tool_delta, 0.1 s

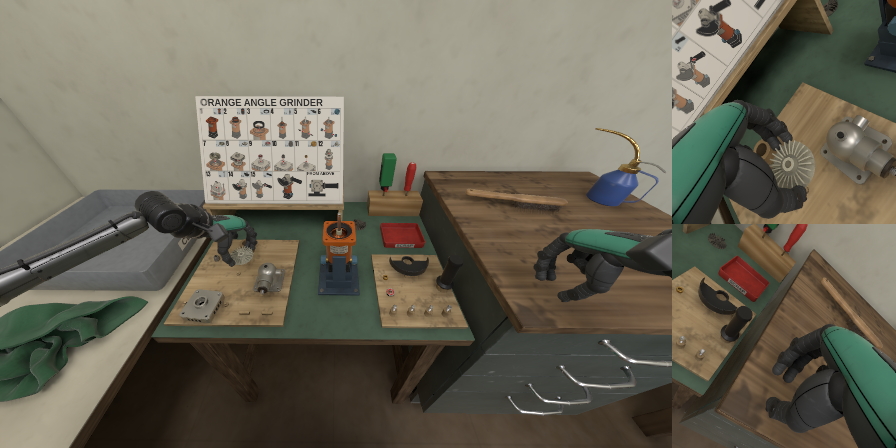R 363 314 224, 0 100 0, -3 0 100, 24, tips 15 27 125, 24 66 125, 6 66 126, -10 40 66, -22 39 59. L -242 427 399, 0 100 0, -42 -1 -91, 48, tips 15 -14 124, 24 -77 125, 6 -77 125, -10 -42 56, -22 -42 51. Base. Head 0 31. Camera 518, 0 64 77, 100 0 0

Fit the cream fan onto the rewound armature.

R500500500500500500499t500500500i500500500m500500500l501500500 L541482459499501508485t501486498i499508499m500507498r500500500l501500500 B500500500
